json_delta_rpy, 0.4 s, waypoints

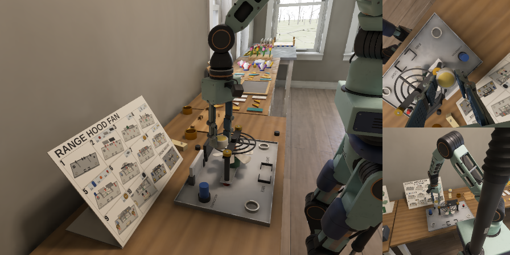R 435 246 194, 1 1 -100, 51 86 2, 44. Base. Camera 269 857 535, 35 -83 -44, -93 -37 -5

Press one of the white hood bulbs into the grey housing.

{"arm": {"position": {"x": -57.2, "y": -131.4, "z": 2.2}, "rotation": {"roll": -0.5, "pitch": 0.5, "yaw": 0.0}, "grip": 0.25}, "base": {"forward": 0.1, "left": 0.0, "turn_left": 0.0}}
